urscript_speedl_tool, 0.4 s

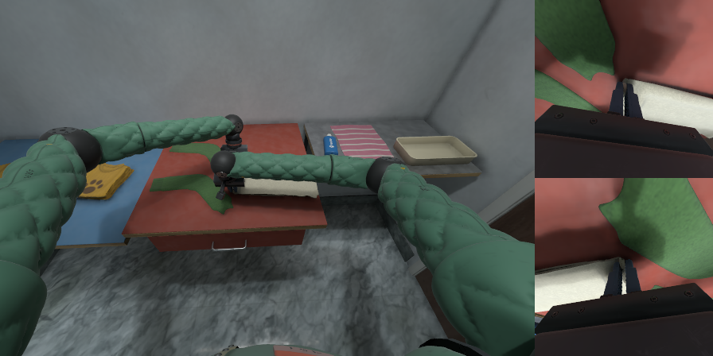R -142 647 568, 0 95 31, -100 0 0, 8. L -142 647 678, 0 95 -30, 100 0 0, 5. Base. Head -3 45. Camera 809, 0 71 70, 100 0 0

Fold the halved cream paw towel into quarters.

speedl(in_tool([-0.040, -0.058, -0.113, -0.08, 0.00, 0.05]), a=5) # right
rq_move(239) # right
speedl(in_tool([-0.037, 0.059, -0.116, 0.08, -0.01, -0.04]), a=5) # left
rq_move(254) # left
set_base([0.000, 0.000, 0.000])
set_head([0.00, 0.00])
